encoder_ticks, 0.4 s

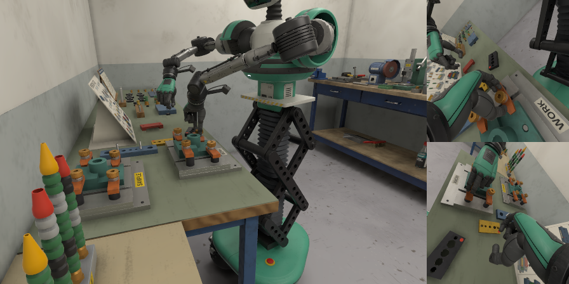R joints 67 88 -81 126 89 -41 -15, 380 -240 130, 1 1 -100, 64 76 1, 19, tips 16 23 107, 17 71 108, 6 44 74, -10 40 66, -22 39 59. L joints 92 32 -112 101 120 -44 -62, 367 -15 83, 1 0 -100, 37 93 0, 41, tips 15 -18 124, 23 -75 126, 6 -75 125, -10 -42 63, -22 -40 57. Torso joints 349. Base. Camera 846 840 381, -51 -79 -33, -84 54 -1
2813,3048,1124,3486,3064,1581,1872,19,16,23,107,17,71,108,6,44,74,-10,40,66,-22,39,59,3099,2409,770,3192,3419,1543,1338,41,15,-18,124,23,-75,126,6,-75,125,-10,-42,63,-22,-40,57,349,0,0,2048

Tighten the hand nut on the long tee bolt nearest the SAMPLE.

2815,3050,1126,3488,3065,1578,1873,19,16,22,107,16,71,108,6,44,74,-10,40,65,-22,39,60,3132,2431,790,3204,3442,1505,1340,41,15,-19,124,23,-74,126,6,-75,125,-10,-41,65,-21,-40,59,347,0,0,2048
